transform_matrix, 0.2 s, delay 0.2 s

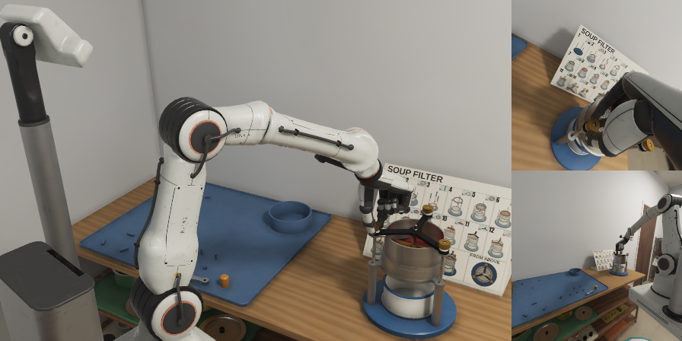R 659 -91 271, -1 -1 -100, 100 0 -1, 10, tips 20 42 176, 24 85 178, 9 63 99, -14 59 88, -31 58 80. Base. Camera -442 -795 1036, 63 65 -42, 71 -71 -4
matrix: -0.005 1.000 -0.010 0.659 1.000 0.005 -0.009 -0.091 -0.008 -0.010 -1.000 0.271; gripper: 0.010; thumb: 0.020 0.042 0.176; index: 0.024 0.085 0.178; middle: 0.009 0.063 0.099; ring: -0.014 0.059 0.088; little: -0.031 0.058 0.080
base: 0.000 0.000 0.000

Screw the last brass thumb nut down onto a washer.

matrix: -0.004 1.000 -0.010 0.659 1.000 0.004 -0.008 -0.090 -0.008 -0.010 -1.000 0.271; gripper: 0.018; thumb: 0.018 0.037 0.176; index: 0.025 0.090 0.177; middle: 0.009 0.063 0.098; ring: -0.014 0.059 0.087; little: -0.030 0.058 0.079
